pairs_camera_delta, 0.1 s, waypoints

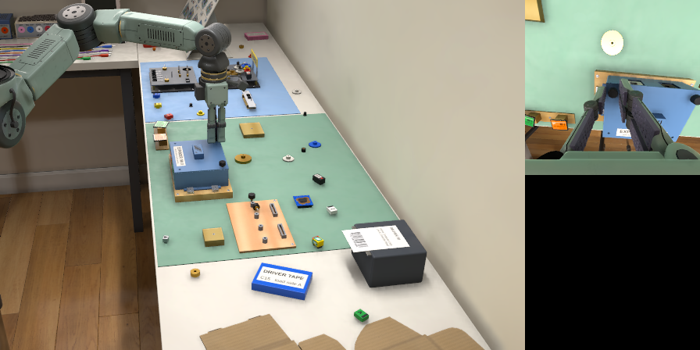R -122 -107 1672, -2 88 48, 28 47 -84, 21. Base. Camera 1578, 2 -88 -48

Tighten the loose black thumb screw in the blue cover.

position x=-1 y=+0 z=-1 rotation rx=+0.5 ry=-23.3 rz=-12.7 | base forward=+0 left=+0 turn_left=+0.0
